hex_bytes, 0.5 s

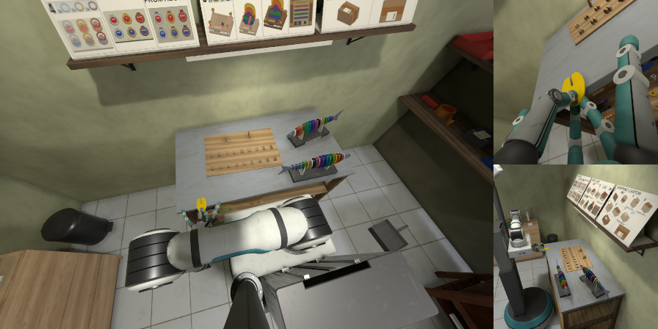R -237 886 239, -22 34 91, 8 94 -33, 2, tips 0 -8 147, 98 -32 141, 6 6 149, -7 7 147, -90 -29 144. Base. Head -14 59. Camera 896, 0 86 51, 100 0 0

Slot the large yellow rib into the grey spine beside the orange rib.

8016CC7EA72D7FC802FFF800800800800800800800800800800800800800800800800800800800800
